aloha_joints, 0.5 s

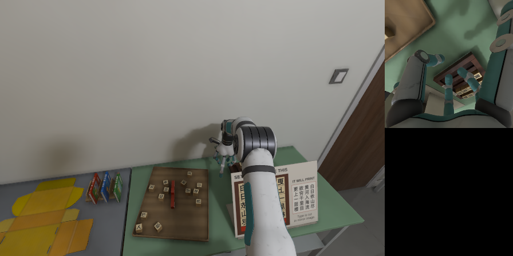R joints 14 56 68 0 56 87, 714 -162 102, 0 0 -100, -19 -98 0, 40, tips 0 -28 146, 112 -36 130, 17 22 146, -16 22 146, -113 -37 129. Torso joints 693. Base. Camera 30 168 876, 80 -16 -58, -20 -98 0
[0.243, 0.970, 1.190, -0.001, 0.975, 1.520, 0.25, 0.000, -0.028, 0.146, 0.112, -0.036, 0.130, 0.017, 0.022, 0.146, -0.016, 0.022, 0.146, -0.113, -0.037, 0.129, 0.693, 0.000, 0.000, 0.000]

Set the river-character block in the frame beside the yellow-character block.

[0.019, 0.879, 1.360, -0.001, 0.898, 1.806, 0.25, 0.000, -0.028, 0.146, 0.112, -0.036, 0.129, 0.017, 0.023, 0.146, -0.016, 0.022, 0.146, -0.112, -0.037, 0.130, 0.693, 0.000, 0.000, 0.000]
